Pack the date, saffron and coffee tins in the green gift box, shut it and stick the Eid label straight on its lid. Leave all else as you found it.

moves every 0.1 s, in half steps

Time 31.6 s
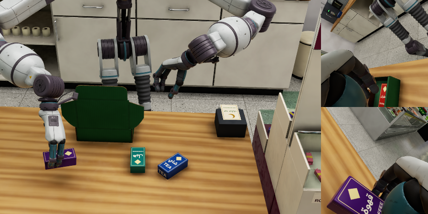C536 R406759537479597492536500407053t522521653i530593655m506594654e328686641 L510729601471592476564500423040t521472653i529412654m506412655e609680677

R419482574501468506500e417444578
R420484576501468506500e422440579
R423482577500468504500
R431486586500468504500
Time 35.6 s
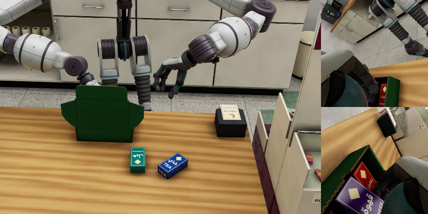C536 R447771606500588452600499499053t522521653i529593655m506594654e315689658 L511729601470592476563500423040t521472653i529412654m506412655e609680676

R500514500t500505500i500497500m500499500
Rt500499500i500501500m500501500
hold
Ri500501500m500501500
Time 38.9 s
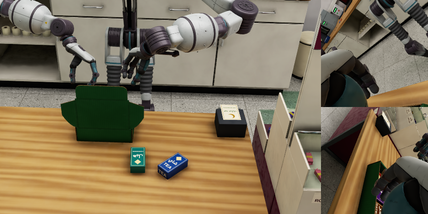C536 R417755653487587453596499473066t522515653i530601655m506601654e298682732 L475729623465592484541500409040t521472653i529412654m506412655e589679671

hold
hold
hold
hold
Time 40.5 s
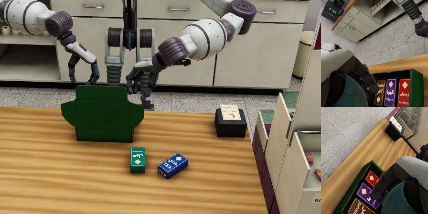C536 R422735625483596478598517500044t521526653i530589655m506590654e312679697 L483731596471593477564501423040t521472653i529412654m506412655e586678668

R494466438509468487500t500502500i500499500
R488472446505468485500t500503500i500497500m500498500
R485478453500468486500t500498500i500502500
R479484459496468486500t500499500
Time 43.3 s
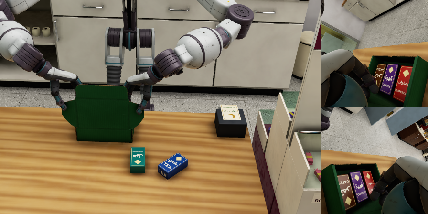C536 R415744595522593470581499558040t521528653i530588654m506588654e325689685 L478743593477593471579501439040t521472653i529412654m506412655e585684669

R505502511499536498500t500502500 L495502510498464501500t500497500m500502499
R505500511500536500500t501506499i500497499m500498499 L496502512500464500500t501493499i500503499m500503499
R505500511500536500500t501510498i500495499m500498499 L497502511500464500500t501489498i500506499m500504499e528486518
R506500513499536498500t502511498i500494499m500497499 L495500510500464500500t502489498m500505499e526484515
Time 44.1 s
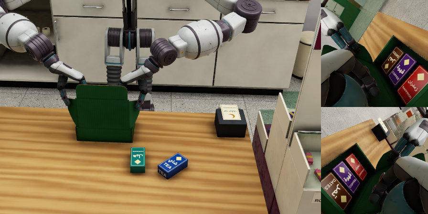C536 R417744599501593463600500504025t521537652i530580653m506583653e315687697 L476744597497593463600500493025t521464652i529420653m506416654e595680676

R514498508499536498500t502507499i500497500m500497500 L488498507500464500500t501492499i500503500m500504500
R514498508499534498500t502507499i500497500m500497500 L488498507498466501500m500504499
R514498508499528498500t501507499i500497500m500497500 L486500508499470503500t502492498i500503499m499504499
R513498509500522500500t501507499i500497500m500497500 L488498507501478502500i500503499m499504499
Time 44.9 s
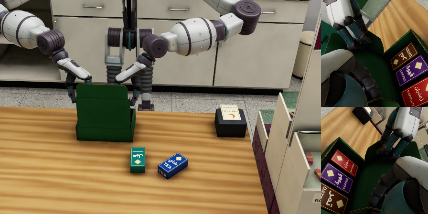C536 R421744602492593463597499477011t521544651i529573653m506577653e314687699 L473744600506593463598501519012t521457651i529426653m506424653e594682676

R513500506 L488500507t501495499i500501500m500501500
R512500504t501505499i500499500 L489500505
Rt501505499i500499500m500499500 Lt501494499i500501500
Rt501506499i500499500 L498502501i500502500m500501500
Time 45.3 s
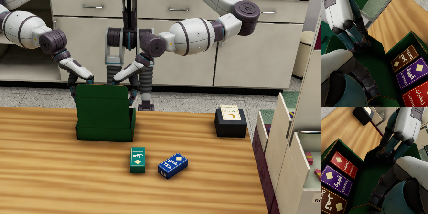C536 R423744603492593463597499477007t522546651i529572652m506574653e315687698 L471743601506593463598501519010t521456651i529427653m506424653e593683675

Ri500498500m500499500 Lm500502500
Rt501505499m500499500 Lt501495499
Rt501505499i500498500m500498500 Lt501495499i500501500m500502500
Rt501505499 Lt501495499i500501500
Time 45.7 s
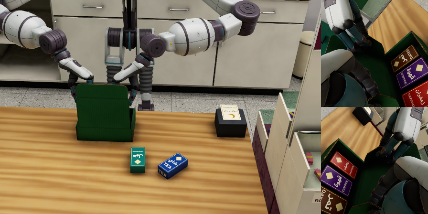C536 R423744603492593463597499477004t522547651i529570652m506573653e315687698 L471744601506593463598501519006t521454651i529428653m506427653e593683675

Rt501505499i500498500m500498500 Lt501495499i500502500m500501500
Rt500505499m500498500 Lt501495499m500501500
Rt500505499i500498500 Lt501495499m500501500
Rt501506499m500498500 L500500500t501495499i500501500m500502500
Rt501506498i500497499 Lt501494499i500502500
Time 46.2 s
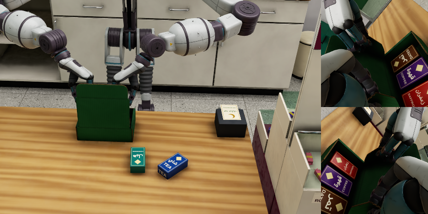C536 R423744603492593463597499477000t522549652i529569653m506570653e315687698 L471743601506593463598501519003t522453651i529430653m506429653e593683675

Rt501507498m500498500 L500502500m500502500
Lt501494498i500502499
Lt501493498i500503499m500502500
Ri500497499
Rt501507498
hold
R501502506496500500500 L503506505497500499500i500504499
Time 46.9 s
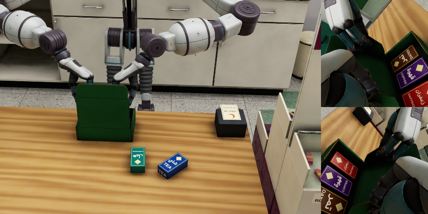C536 R423744603492593463597499477000t522549652i530568653m506569654e315687698 L471743601506593463598501519000t522452652i529431653m506431653e593683675

R501508516488500500500i500496499 L507510515490500499500m500501500
R501514528479500501500 L509516525481500500500
R502520537472500501500 L507522533472500501500t501493498
R501526539468500501500m500498499 L504528537467502500500
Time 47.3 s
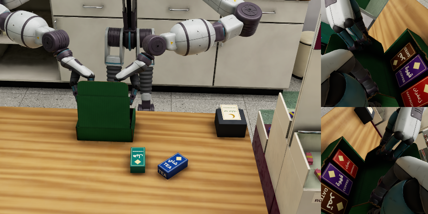C536 R423745606492588453597497477000t521549652i530568653m506569654e311690705 L472745605506588454598503520000t522451651i529431653m506432653e597688681

R501530539465500501500t501508498 L503532536467500500500
R502534537465500501500t501504499i500498500m500499500 L501534532465500501500
R503536536465500501500t501500500i500501500m500500501 L501538532465500501500
R501540532465500501500t500499500m500501500e497554568 L501540528464500499500
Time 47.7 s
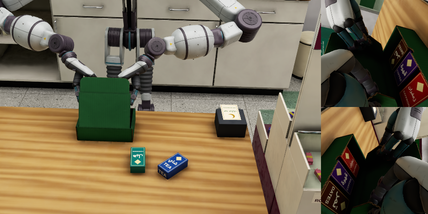C536 R423752615491571431597491479000t521548652i530568653m506569654e309699718 L472751612506572431598509518000t521451651i529431653m506432653e601701693

R501542528463500502500m500501500e501554566 L501544525464500499500
R500540523465500501500t501500500i500501500m500502500e509560567 L502544522465500501500
R501540521468500501500t501500499i500502500m500502500e517570572 L500544519467500500500
R501534516471500502500t501498499i500503500m500503500e524572572 L500540514471500499500
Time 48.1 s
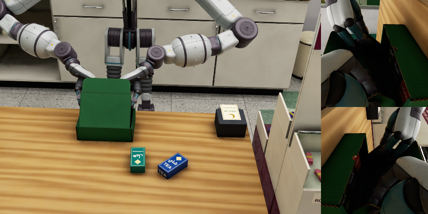C536 R423759620491552415597487482004t521546652i530570653m506571654e310711732 L472758617505552415598514515000t521451651i529431653m506431653e600716707

R500532512475500501500i500502500e528572572 L502538511476500499500
R496518512484500501500m500502500e523550559 L501526506483500499500
R492504514t500495500i500505501m500506500
R491492520t500490500i500509501m500508500 Lt502493498
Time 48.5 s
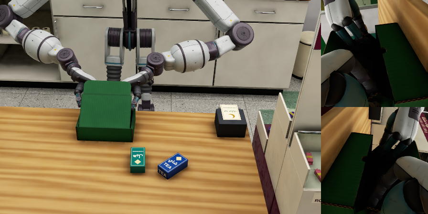C536 R423762622491542410598485484012t521542652i530572653m506575654e314721744 L472762618505541409598516513000t521451652i529431653m506431653e599724715

R492488529498500501500t500489501i500509501m500507501
R489482535t500494501
R478480537t500499501
R455482530m500501500 Lm500501500
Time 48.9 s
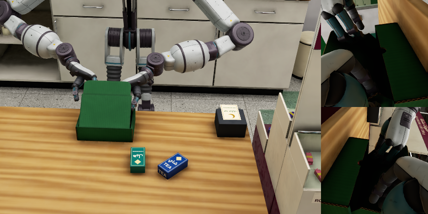C536 R421759629491541409598486484029t521532653i530581654m506581655e310717750 L472762618505541409598516513000t521451652i529431653m506431653e599724716

R426488518503500501500i500501500
R425484509510498501500t500497500i500504500m500504500 Li500504499
R451470505519496500500t500494500i500507500m500507500 Lm500502499
R476462503526496500500t500491500i500510500m500510500e458394455
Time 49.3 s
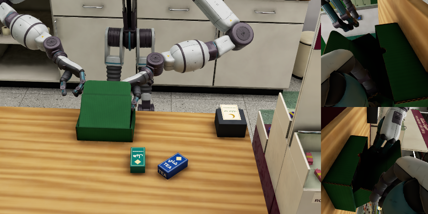C536 R407754633493548412598487485034t521531653i530585654m506585655e300699753 L472762618505541409598516513000t521451652i529431653m506432653e599724716

R488462503527496502500t500489500i500511500m500511500e470408455 Lt502492498
R495466503526494500500t500489500i500511500m500511500e479426463
R498466504526494500500t500488500i500511500m500511500e486438466
R501462502526496500500t500488500i500511500m500511500e490446469
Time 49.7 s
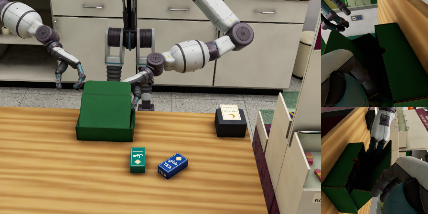C536 R405747634495564423599491486061t521517653i530599654m506599655e295682745 L472762618505541409598516513000t521451652i529431653m506432653e599724715

R504464502526496500500t500488500i500511500m500511500e494458471 Li500505499
R509462499529494498500t500489500i500511500m500511500e498468471 L501504497
R519460500533492496500t500492500i500508500m500508500
R531454497535492495500
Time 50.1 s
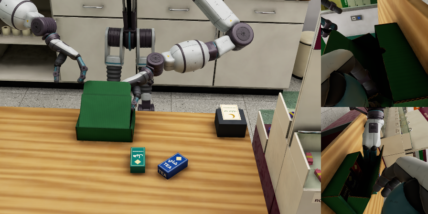C536 R407739635499578438599492488089t521504653i530612654m506613655e294675738 L472762618505541409598516513000t521451652i529432654m506432653e599724716

R547464496535492492500
R560464493535490488500
R567468491535490488500
R576472490533492484500
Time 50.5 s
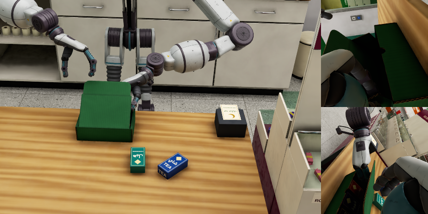C536 R420731635508591460599488493092t521502653i530614654m506614655e299679724 L472762618505541409598515513000t521451652i529432654m506432653e598724716

R587478488529492482500
R590486489523490481500 Lt503491497m500502500
R590494489517490478500e545540436
R578506489511494479500
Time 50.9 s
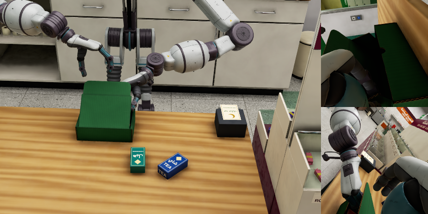C536 R440728634524595478597474497092t521502653i530614654m506614655e309688708 L472762618505541409598515513000t521451652i529432654m506432654e598724716

R554518488505496485500
R529526486502498492500
R511530484
R501524487501500497500
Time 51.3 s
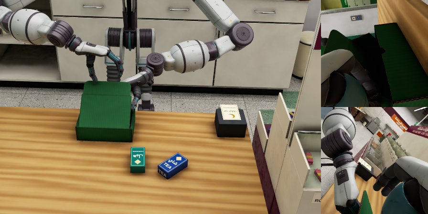C536 R448733631531593482595468498092t521502653i530614654m506614655e315694703 L472762618505541409598515513000t522451652i529432654m506432654e599724716

R499514494
R499504498
Rt501500500
hold
Lt501495499i500503499
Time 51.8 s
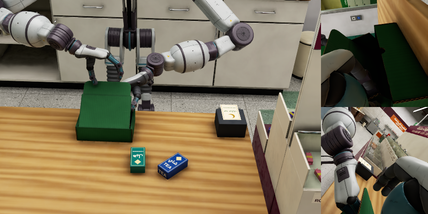C536 R448735630532593482594467497092t521502653i530614654m506614655e315695703 L472762618505541409598515513000t522451652i529432654m506432654e599724716

Lt500499500i500501500m500501500
L502502499t500501500i500499500m500499500
hold
Lt501500500i500498500m500498500
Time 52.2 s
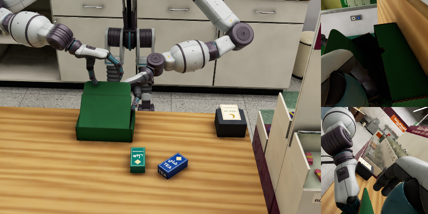C536 R448735630532593482594467497092t521502653i530614654m506614655e315695703 L473763618505542409598515513002t521454653i529431654m506431654e599724716

Lt501500500i500498500m500498500
Lt501504499i500495500m500495500
Lm500496500
Lt500503499
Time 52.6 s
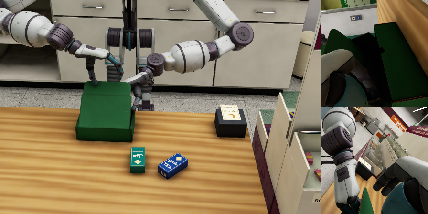C536 R448735630532593482594467497092t521502653i530614654m506614655e315695703 L473763618505542409598515513010t521458652i529427654m506427654e599724716

hold
Lt501500500
L500500500t501499500
Lt501498500
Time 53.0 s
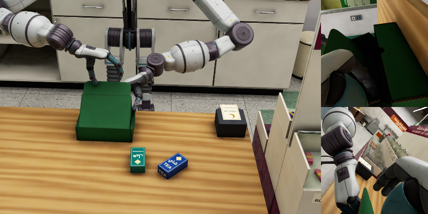C536 R448735630532593482594467497092t521502653i530614654m506614655e315695703 L473763618505542409598515513013t521460652i529426654m506426654e599724716

hold
Rt501499500 L502498503t501503500i500495500m500495500
L506496510t501507500i500492500m500492500
L508490521t500509501i500493501
L508482532t500505501e516488511
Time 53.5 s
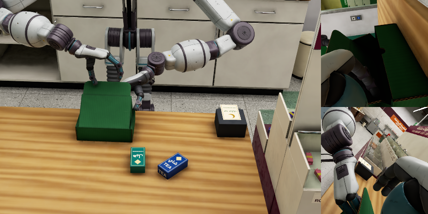C536 R448735630532593482594467497092t521502653i530614654m506614655e315695703 L474762621505542409598515513026t522465653i529419654m506419654e600723717

L513478536t499501501e524482516
L527480535e529476524
L550484523t500502500i500497500m500497501e542462533
L577492506503500501500t500506500i500493500m500493501e556444536
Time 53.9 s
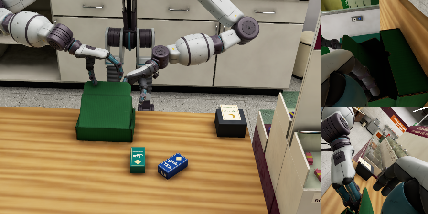C536 R448734630532593482594467497092t521502653i530614654m506614655e315695703 L480757628505542409598515513030t521467653i529417655m506415655e607718722

L586496486512500500500t500509500i500490500m500492500
L570494465523502500500t500511500i500489500m500490499e541424491
Rt501500500 L549488450531504500500t500511500i500489500m500489500e525430468
L533488447534504498500t500512500i500489500m500489500e515436455
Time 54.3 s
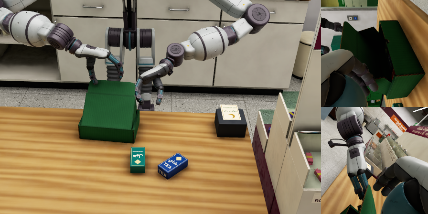C536 R448734630532593481594467498092t521502653i530614654m506614655e315695703 L494756623504552415598514513051t521477653i529406655m506405655e616702722

L525490449534504498500t500511500i500489500m500488500e506442449
Rt502499500 L520486450532504499500t500511500i500489500m500485499e501440445
Rt502499500 L520490450533502500500t500511500i500489500m500483499e497442443
L515488448533502500500t500512500i500490500m500490500e491448440
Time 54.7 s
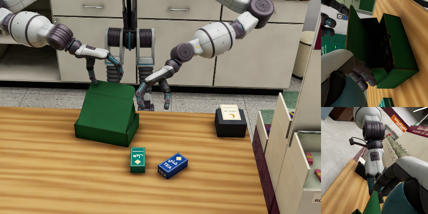C536 R448735630532593482594467498092t521502653i530614654m506614655e315695703 L500755612503572431599509513084t521492654i530390655m506386654e617690711

Rt502499500 L509492447534504498500t500512500i500490500m500493500e483452435
L502494442534504498500e473454427
L495494435537502498500
L483498431538504497500
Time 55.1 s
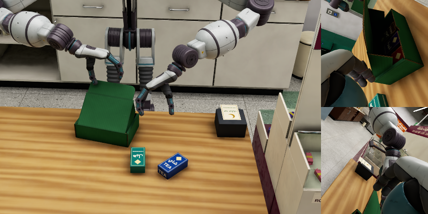C536 R448735630532593482594467497092t522502653i530614654m506614655e315695703 L501754600503587451599504512104t521504654i530380655m506380654e611680695

L472500425536504497500
L458504425536504497500
L446506428537504496500
R500508504 L431508442533502496500
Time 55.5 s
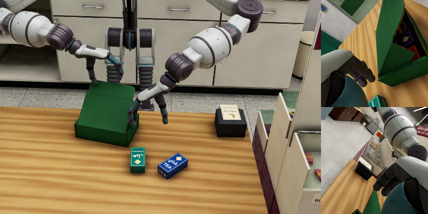C536 R448735630532593482595467497092t522502653i530614654m506614655e315695703 L493755584503597477600498508104t521505654i530380655m506379654e593681675

R500522514 L413512462526502496500e399506422
R499538524 L403518485518502496500e407506433
R499546529 L398516500514500496500e416508449
R500552531 L400520510511500498500e423512461
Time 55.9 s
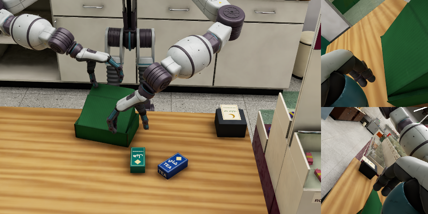C536 R448742634532593482595467497092t522502653i530614654m506614655e314697706 L473759580506600493600495506104t521505654i530380655m506379654e573683660

R503554527 L403520511509502499500e427512466
R500558523 L415526511506500499500e434514473
R500558519 L429536514504500500500e447520483
R500556514 L446534515
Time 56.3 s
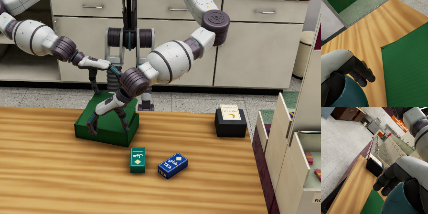C536 R448754639532593482594467498092t522502653i530614654m506614655e314701710 L454765583507600499600493505104t521505654i530380655m506379654e558686654

R502560511t501499500 L461536520
R503556508 L477530519
R500552504e506516506 L489528524t503494501
R499552498t501500500e507514503 L496526519t507489502
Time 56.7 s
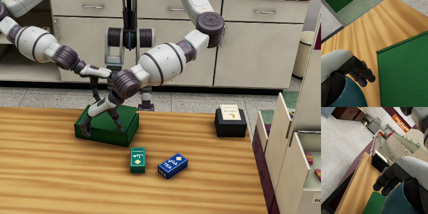C536 R448765642532593482595467498092t520502653i530614654m506614655e315705712 L448769587509600498600491505114t512514650i530380655m506379654e554688653

R498556497 L500524512t512486504
R499554494t503498500 Lt516484504
R499546491 Lt518483504
R499532491 Lt520481504
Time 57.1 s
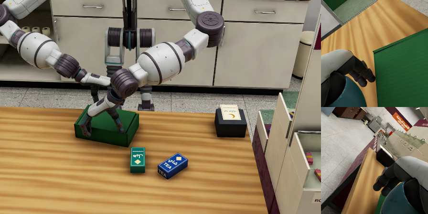C536 R448776642531593482595468497091t525503653i530614654m506614655e317710713 L448769587511599498599489504112t511512650i530380655m506379654e554687653

R499512494t496497500 Lt522480504
R497498492t495498500 Lt523479504
Rt494499500 Lt522478503
Rt494500500 Lt521478503
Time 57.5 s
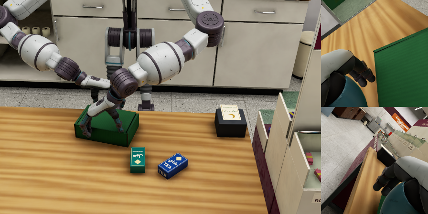C536 R448778642532593482594467497094t525500654i530614654m506614655e318711713 L448769587512599498599488504109t516510652i530380655m506379654e553687653

R499490487t493501500 Lt522477503
R498478478t493502499 Lt522477502
R497464469t492503499 Lt522476502
R499452465t490505499 Lt521475502
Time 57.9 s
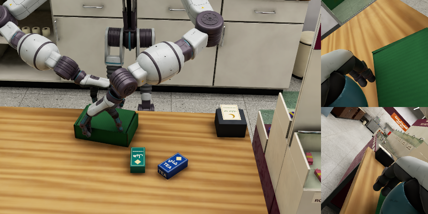C536 R448775640532593482594467496098t527496653i530614654m506614655e317710713 L448768587512599498599488503107t521508652i530380655m506379654e553686652

R502448466t489508500
R502448466t487509500 Lt519475502
R505454466496502500500t487510500
R507468470490510499500t487510500
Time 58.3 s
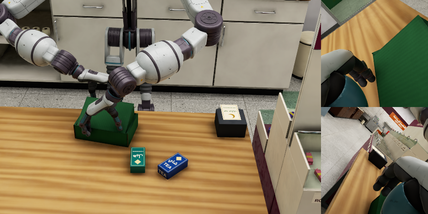C536 R448766635532593481594467494094t523499653i530614654m506614655e317707710 L448767587514599498599486503107t521507652i530380655m506379654e552685652

R505482478486516497500t489508500e490490504 Lt520474502
R504492483486518497500t491506500
R504498491489514497500t494502500 L503524508501494521500t515475502
R502502496493510497500t495501500 L503520508500494531500t514476502
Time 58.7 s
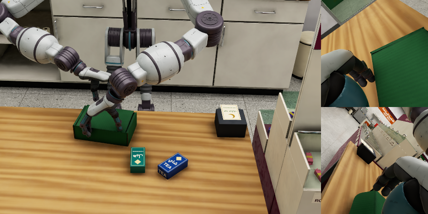C536 R449764632530590470592464485088t518506653i530614654m506614655e316707712 L448768587512599499599488503104t526505653i530380655m506379654e553686652

R503504498498506497500t495500500 L504516507501494539500t513476502
R502506496501506497500t497498499 L508514509503496546500t512476502
R501510497501506497500t499498499 L509516511502500548500t511477502
R502512499502506496500t502497500 L509518511502504548500t510478502
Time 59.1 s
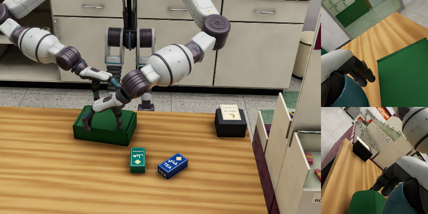C536 R449765633529590468591463480088t515506653i530614654m506614655e316709715 L449764587491600499600509503101t527501654i530380655m506379654e561693658

R502510499t503496500 L507522515503512546500t508481502e525578548
R500508496t504496500 L507526515502520541500t506484501
R499506494t503497500 L503528517500524538500t505488501
R497508495t503497500 L500530519501526535500t502492500
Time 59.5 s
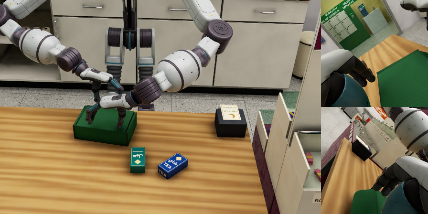C536 R450766634530590468590462478091t519503653i530614654m506614655e316711716 L451761589472596503595528488093t530493655i530380655m506379654e563701663

R498510497t502497500 L497532521499528529500t500496500
R500510496t502497500 L497534521499528522500t498501500
R498512497 L494536518497526511500t497506500
R498516501 L492540514498520501500t496510499
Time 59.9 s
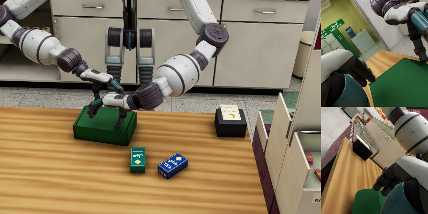C536 R450768634530590468590463478092t522502653i530614654m506614655e316711716 L451761593467594508589534468087t528487655i530380655m506379654e559704662

R499520506 L490542511499514494500t495514499
R499524510 L492546510496512490500t494517498e480498491
R500520512t499498500 L494546509496512490500t493519498
R500512512 L496546505497510492500t493520497
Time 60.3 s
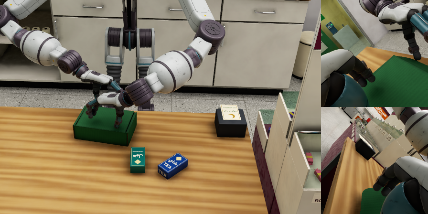C536 R449771637530590468590462478093t522501653i530614654m506614655e316712719 L450762595480598506589521459091t527491655i530380655m506379654e555699658

R500506507t498499500 L501546502500508496500t492520497
Rt498500500 Lt491520496
Rt499501500 Lt491520496
Lt490520496
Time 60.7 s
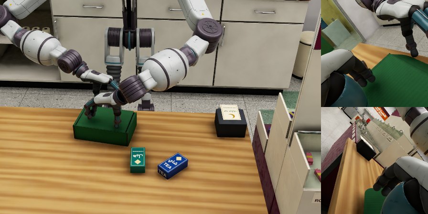C536 R449772639530590468590462478094t522500653i530614654m506614655e316713720 L448763596487599505589514456095t525495654i530380655m506379654e553697656

Rt499502499 Lt490521495
Lt489522495
Lt489523494
R504506491 Lt489524494
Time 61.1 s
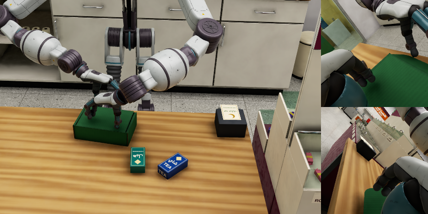C536 R449771639530590468590462478092t521502653i530614654m506614655e316713720 L449763596487599505589514457100t522500653i530380655m506379654e553697656

R504508488 Lt491521494
R503508489t499501501 Lt493518495
L512536493505502511500t495513496
L510532494t498509497
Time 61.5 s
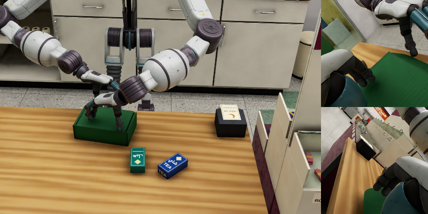C536 R449772638530590468590462478092t521501653i530614654m506614655e316713719 L449764596487599504589513456115t515515650i530380655m506379654e553697656

Lt500503499
Lt503498501
R502504496 Lt505493503
R502504503 L506520501t506491503
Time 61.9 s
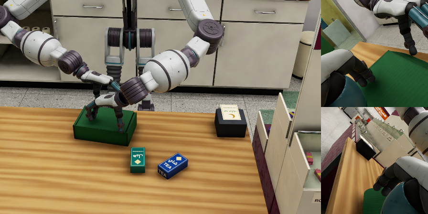C536 R450772638530590468590462478092t521502653i530614654m506614655e316713719 L450765595486599503589514456117t514518649i530380655m506379654e553697657

R506500520 L501512502506500506500t507489503
R508492535 L498500504505500504500t509487504
R509480544 L495490503503500505500t510487503
R508462540502498499500t501500500 L495482496505498511500t508489503
